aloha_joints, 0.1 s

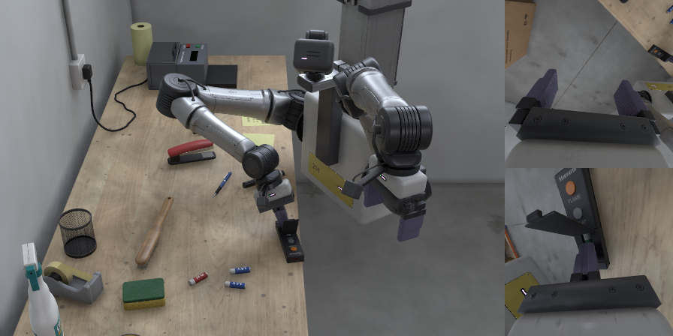R joints 107 19 -100 134 -86 46 55, 277 61 36, -13 48 -86, 83 -42 -36, 0. L joints 153 -3 108 72 27 101 -71, 364 525 405, 0 0 -100, -11 -99 0, 94. Torso joints 201. Camera 1021 1184 1106, -42 -72 -56, -86 50 0
[2.678, -0.048, 1.882, 1.256, 0.465, 1.755, -1.241, 1.00, 1.867, 0.333, -1.746, 2.331, -1.498, 0.804, 0.962, 0.00, 0.201]

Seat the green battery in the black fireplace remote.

[2.678, -0.049, 1.883, 1.258, 0.466, 1.755, -1.241, 1.00, 1.859, 0.337, -1.762, 2.335, -1.518, 0.804, 0.960, 0.00, 0.201]
